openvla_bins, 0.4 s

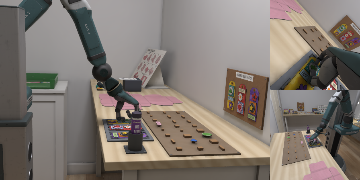R -29 130 1241, -4 99 17, 96 -1 29, 11, tips 17 28 106, 18 65 107, 6 43 75. Base. Camera 343, 4 -98 -17

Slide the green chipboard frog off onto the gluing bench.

128 128 128 128 128 128 8 128 132 128 128 123 128 128 128 128 128 128 128
